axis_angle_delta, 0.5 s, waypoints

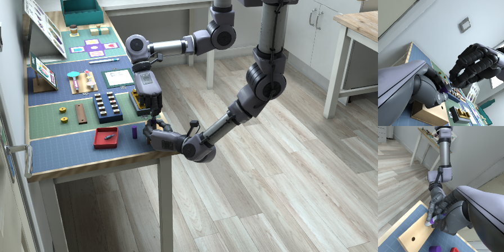R 298 -85 121, 1 0 -100, -25 97 -1, 12, tips 15 34 124, 22 60 125, 5 62 125, -11 40 60, -27 39 55. L 298 -78 75, 14 -99 0, -99 -14 0, 9, tips 15 -35 124, 22 -59 126, 5 -59 125, -12 -43 55, -28 -40 51. Base. Camera 444 1184 854, -18 -83 -53, -98 21 1

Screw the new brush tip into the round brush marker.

right position: 0.1 0.1 0.1; rotation: 0.01 0.02 1.00 30.7; gripper: 1.4; thumb: 0.0 -0.1 0.1; index: 0.0 0.1 0.0; middle: 0.0 0.0 0.0; ring: 0.0 0.0 0.4; little: 0.0 -0.1 0.4
left position: 0.0 0.0 -0.1; rotation: 0.43 0.72 -0.54 0.1; gripper: 0.0; thumb: 0.2 -2.6 -1.1; index: -0.1 1.5 -0.5; middle: 0.0 1.2 -0.5; ring: 0.0 0.0 0.0; little: 0.0 0.0 0.0
